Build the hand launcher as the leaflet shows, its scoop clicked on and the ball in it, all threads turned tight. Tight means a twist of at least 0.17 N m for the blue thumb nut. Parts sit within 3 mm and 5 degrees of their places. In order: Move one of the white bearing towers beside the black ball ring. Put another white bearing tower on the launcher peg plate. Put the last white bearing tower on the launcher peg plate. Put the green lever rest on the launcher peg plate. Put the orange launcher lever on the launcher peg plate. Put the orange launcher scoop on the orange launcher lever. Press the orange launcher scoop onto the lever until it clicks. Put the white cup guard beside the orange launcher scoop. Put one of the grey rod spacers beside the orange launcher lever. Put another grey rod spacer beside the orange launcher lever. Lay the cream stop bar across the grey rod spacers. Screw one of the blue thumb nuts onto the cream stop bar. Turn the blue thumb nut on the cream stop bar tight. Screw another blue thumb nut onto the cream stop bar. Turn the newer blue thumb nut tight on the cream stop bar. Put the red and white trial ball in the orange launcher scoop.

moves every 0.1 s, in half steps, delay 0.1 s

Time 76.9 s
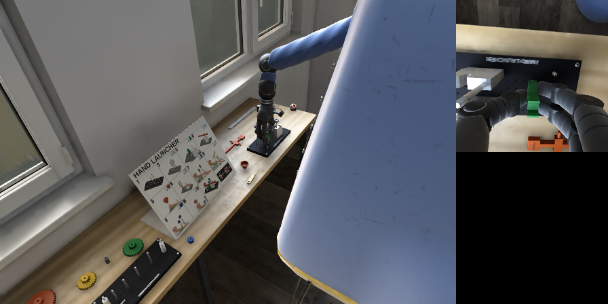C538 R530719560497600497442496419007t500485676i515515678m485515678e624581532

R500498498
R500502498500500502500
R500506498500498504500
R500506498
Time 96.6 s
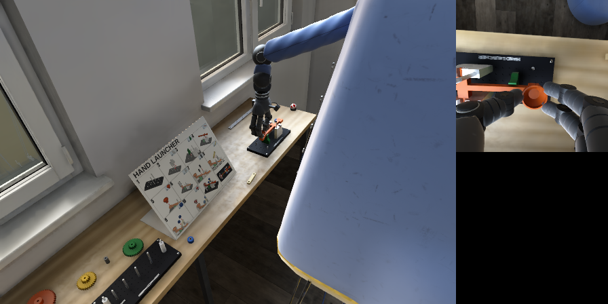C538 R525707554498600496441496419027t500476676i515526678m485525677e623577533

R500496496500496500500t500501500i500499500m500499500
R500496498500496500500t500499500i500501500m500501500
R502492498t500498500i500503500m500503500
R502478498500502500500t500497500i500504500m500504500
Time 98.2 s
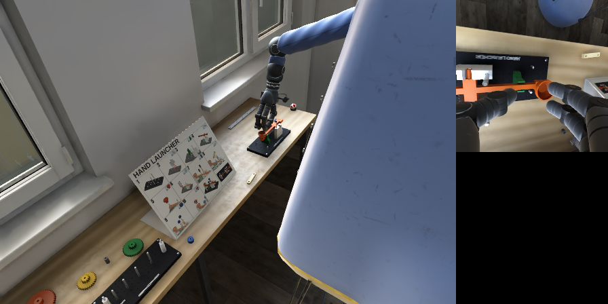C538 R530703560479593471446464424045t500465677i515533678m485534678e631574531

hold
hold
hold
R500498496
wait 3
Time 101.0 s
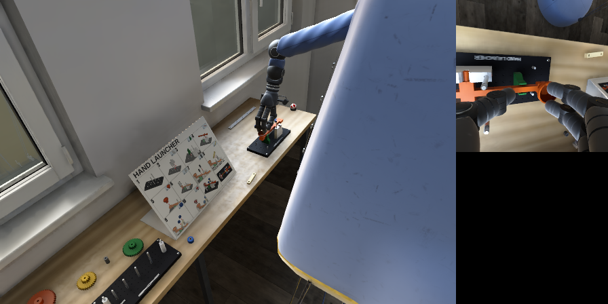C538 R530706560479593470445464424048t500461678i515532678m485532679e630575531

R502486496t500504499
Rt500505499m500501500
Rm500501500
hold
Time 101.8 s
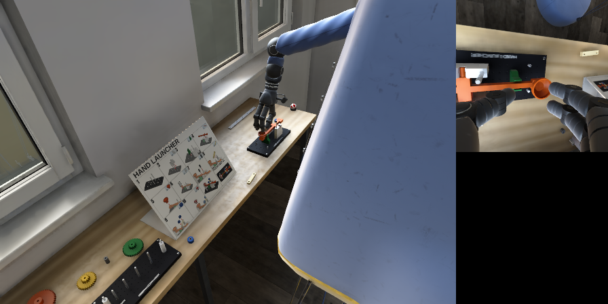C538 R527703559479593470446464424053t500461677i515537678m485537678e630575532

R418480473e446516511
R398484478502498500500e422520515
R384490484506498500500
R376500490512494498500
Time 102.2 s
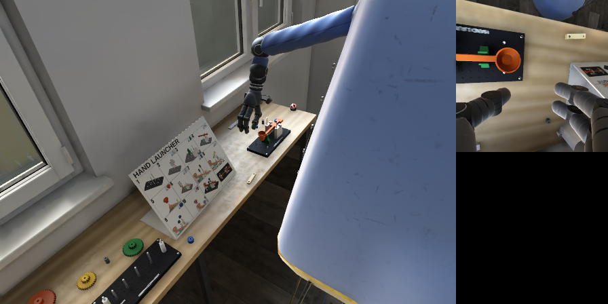C538 R507700554479593471446464424064t500456677i515543678m485543678e619578534

R376504498518492496500
R376508502520492494500
R378510506522490496500
R376510506522490496500e366514494
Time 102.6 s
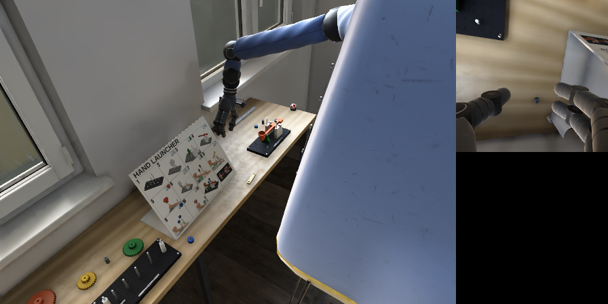C538 R479702554484597481450476417065t500456677i515543678m485543678e595584535

R378510502522492494500
R378504492522490494500
R384500478522490494500
R405492459520492494500
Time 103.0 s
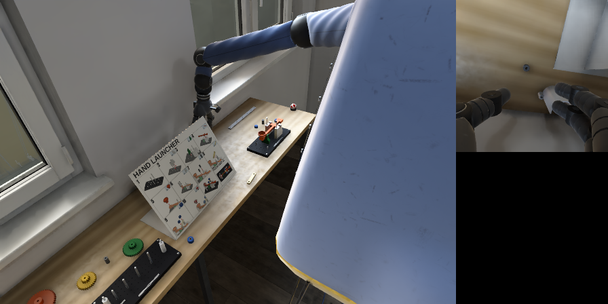C538 R452705555489599495456490411065t500456677i515543678m485543678e566586533

R431486449516494496500
R457496457512496498500
R478506470506498498500
R490506484
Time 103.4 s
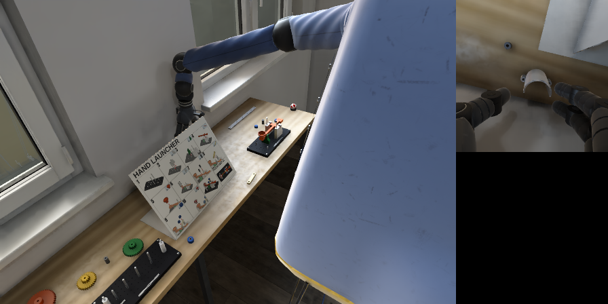C538 R438704546492600504460501408065t500456677i515543678m485543678e550587529

hold
R500498498
hold
hold
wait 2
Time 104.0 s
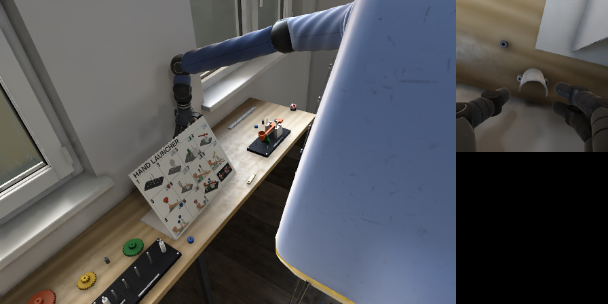C538 R437705545492600504460501408065t500456677i515543678m485543678e547588528

R502496498
hold
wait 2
R500514498502498498500
R498530498
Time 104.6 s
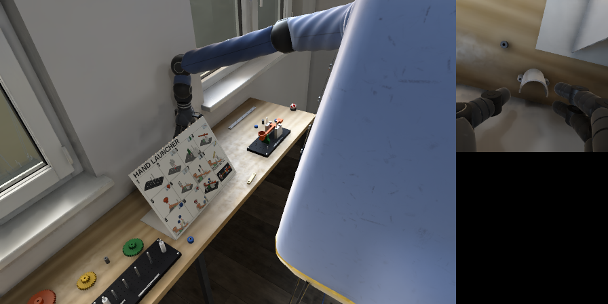C538 R437705545492600504460501408065t500456677i515543678m485543678e548588528

R498532498502500500500
R500524498t500505500i500496500m500496500
R502516496i500495500m500495500
R500506496t500506500i500495500
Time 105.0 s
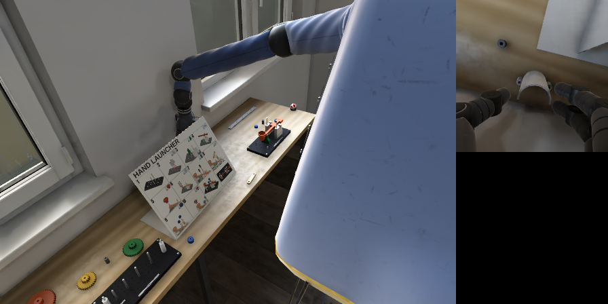C538 R437711545493600505461502408064t500456677i515543678m485543678e545591526

R500500498t500506500i500495500m500495500
Rt500506500i500495500m500495500
Rt500506500i500495500m500495500
Rt500502500i500495500m500499500
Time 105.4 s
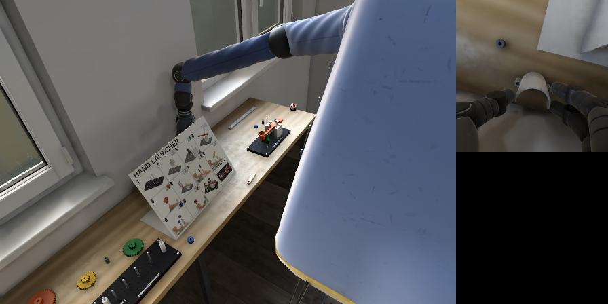C538 R437713545493600505461502408050t500464677i515537678m485537678e545592526

Ri500495500
Rt500500499i500495500
Ri500495500
R500494496i500495500
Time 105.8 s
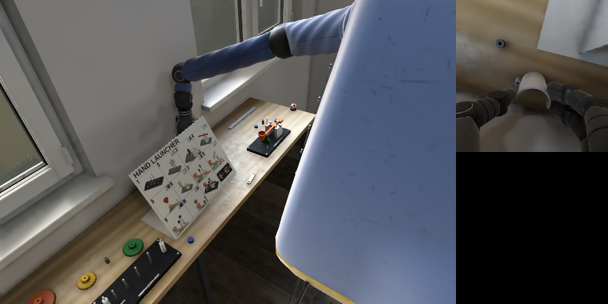C538 R437713545493600506461502408046t500465677i515531678m485537678e545592526

R500492496t500505499i500498499m500497499
R500488498t500511498i500495498m500493499
R500480498t500516496i500492497m500490498
R502476496i500490497m500489498
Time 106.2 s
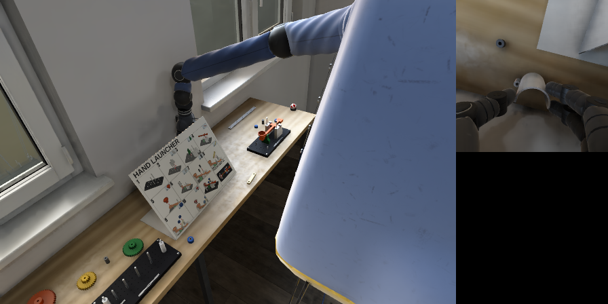C538 R437712545493600506461502408044t500466676i515530678m485536678e545591526

R502484496t500514496i500489497
R502492498m500488497
Re488496498
Rm500489498
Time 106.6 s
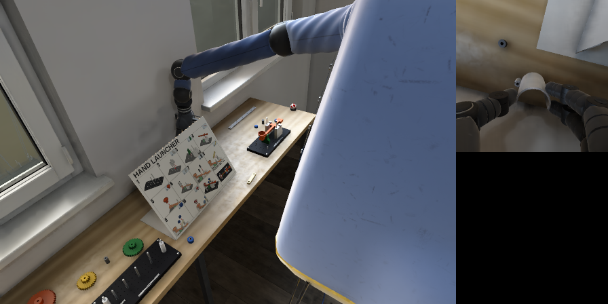C538 R437710545493600506461502408042t500468676i515529678m485535678e546590526

hold
hold
R504488498
R510478502
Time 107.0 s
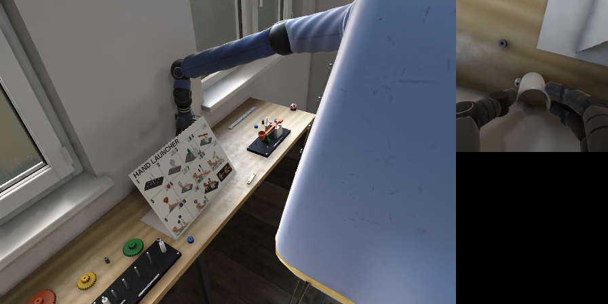C538 R437709545493600506461502408041t500468676i515529678m485535678e546589527

R528458512
R550440521
R571426533
R585420539
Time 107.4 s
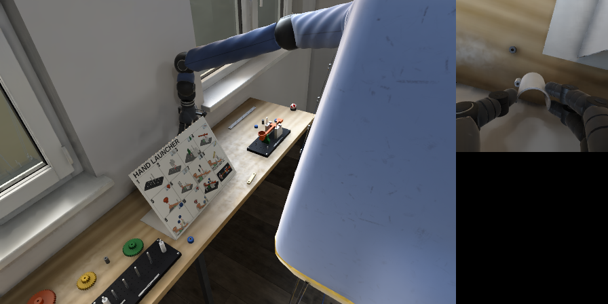C538 R443702548493600506460503408041t500468676i515529678m485535678e554585530

R591422539500504500500
R591430535500512500500e578440527
R584444525502532504500e582448521
R578458513506552508500e588476511
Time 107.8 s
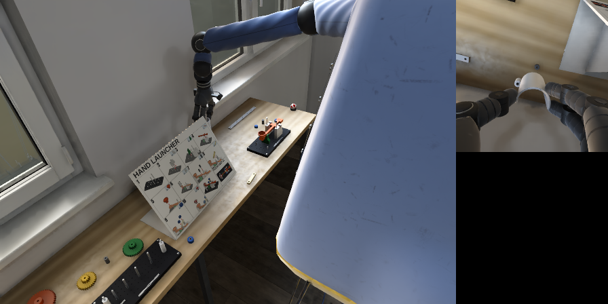C538 R462686557492599507457503410041t500468676i515529678m485535678e574574537

R580474503508560510500e594496503
R582482497508560514500e598498498
R584492491508558516500e598494496
R584498487506558516500e592496493
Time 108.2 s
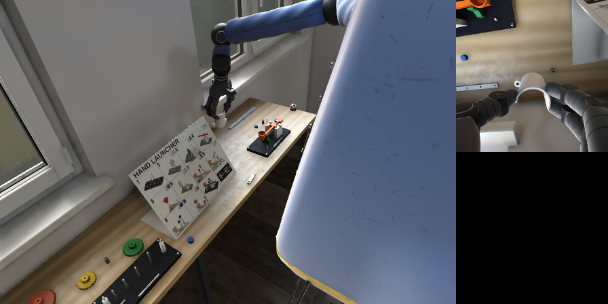C538 R480679559489598517423502436041t500468676i515529678m485535678e596570539

R582500485498558512500
R580502485490558506500
R578504487486558500500
R578504487482558496500
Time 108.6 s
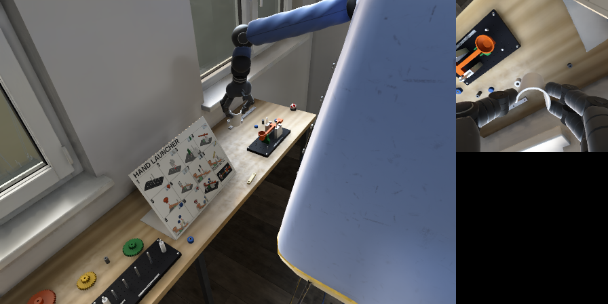C538 R499680557489597522403494477041t500468676i515529678m485535678e613569537

R576506483480558494500
R574510481482556494500
R564514479486550494500
R552518479490542494500
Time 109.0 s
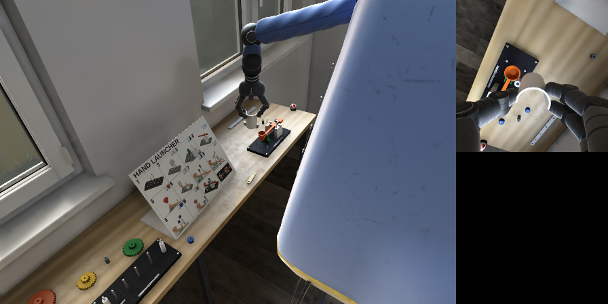C538 R516682554499599512402496521041t500468676i515529678m485535678e621568536

R534522485494528494500
R518524490496516496500
R506514494
hold
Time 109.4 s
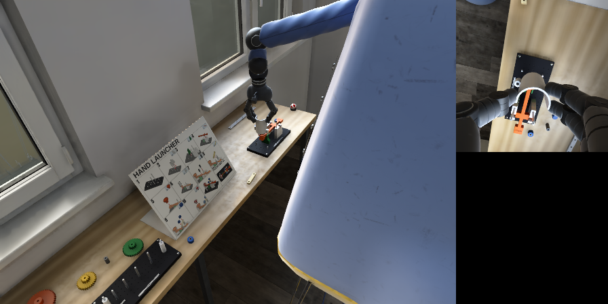C538 R524687551504600507410501543041t500468676i515529678m485535678e623570535

hold
hold
hold
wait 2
R498496496
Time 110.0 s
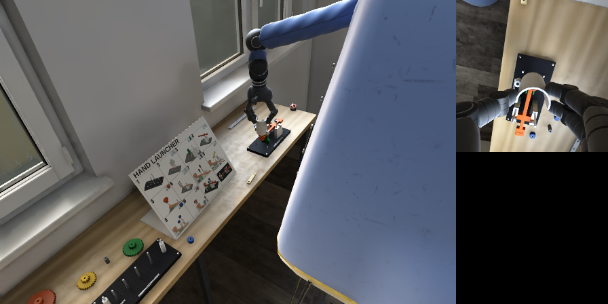C538 R524688551504600506410501544041t500468676i515529678m485535678e623570535

hold
hold
hold
R502508498502500500500e500500500
R502522498504500502500e496502500
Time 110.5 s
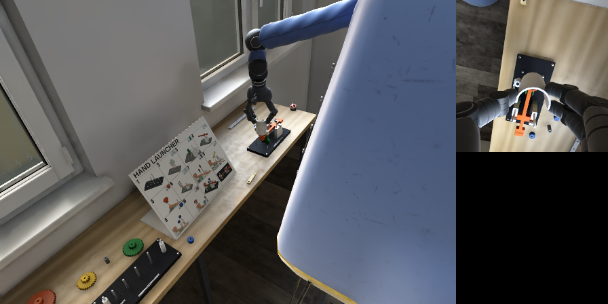C538 R524688551504600506410501544041t500468676i515529678m485535678e623570535

R500540498
R502552498
R502554498
R500548498
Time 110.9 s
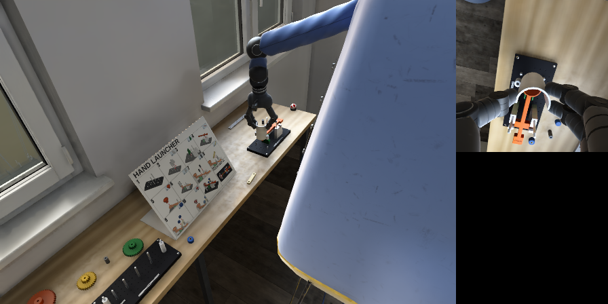C538 R524697551504600507410500544041t500468676i515529678m485535678e621572535

R500536496t500513497m500488497
R502522496
R502508498
R500500498
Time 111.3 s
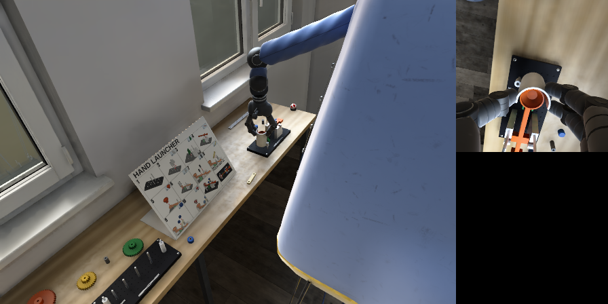C538 R524706551504600507410500544041t500467676i515529678m485535678e620576534

hold
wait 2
R500498496
R500498496500498498500
R500502496
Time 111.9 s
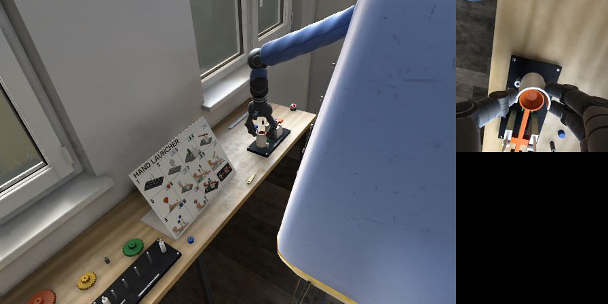C538 R524707551504600507410500544041t500467676i515529678m485535678e620576534

R500504496
R500506496
R500508498
R502510498
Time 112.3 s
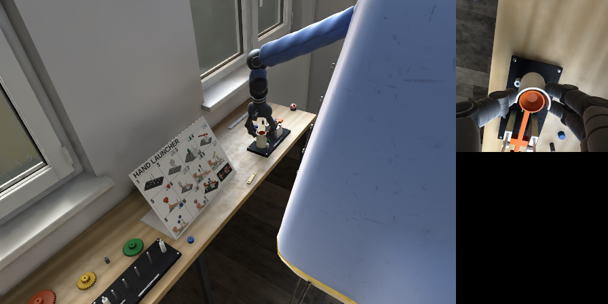C538 R524708551504600507410501543042t500467676i515529677m485535678e619577534

R500508498
R500506496500500500500
R500504496
hold
